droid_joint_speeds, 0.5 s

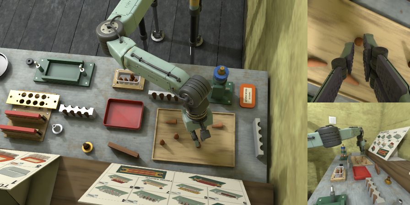R joints 17 101 -80 80 91 -89 -145, 811 265 87, 23 13 -96, 48 -87 0, 13. Torso joints 535. Camera 1135 264 1130, -37 -15 -92, -21 97 -8

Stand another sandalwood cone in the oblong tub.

[-0.01, -0.04, -0.07, -0.01, -0.03, 0.07, 0.00, 0.86, 0.001]
